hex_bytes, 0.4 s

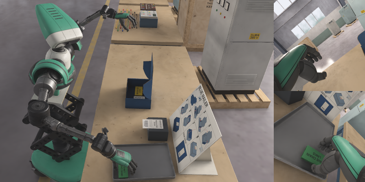R -30 983 775, 0 100 0, 100 0 6, 57, tips 15 13 125, 21 85 126, 4 85 125, -13 85 122, -28 87 109. L -22 633 1735, 56 82 -11, -81 57 15, 42, tips 15 -18 125, 21 -75 126, 4 -75 125, -12 -76 122, -28 -78 109. Base. Camera 1012, 2 56 83, 100 -4 0

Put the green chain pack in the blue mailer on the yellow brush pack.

80B7F985980080080064C8027FB8018007F08008007F08008007F08008027E5801800800800800800800926800800800800800800800800800800800800800800800800800800
